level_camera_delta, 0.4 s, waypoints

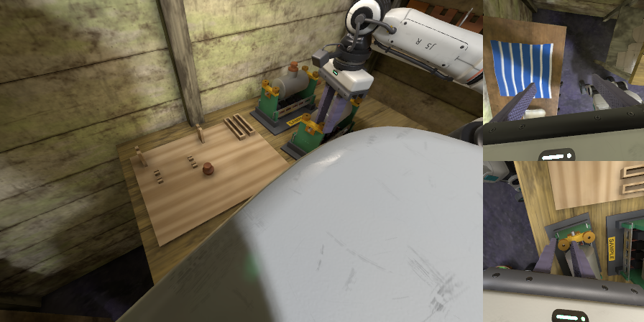R 234 367 445, 0 100 0, -25 0 97, 33. L -561 235 -87, 0 100 0, 70 0 72, 128. Base. Head -46 50. Camera 531, 0 77 64, 100 0 0

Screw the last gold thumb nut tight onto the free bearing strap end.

R500500501500399500500 L500500500 B500500500
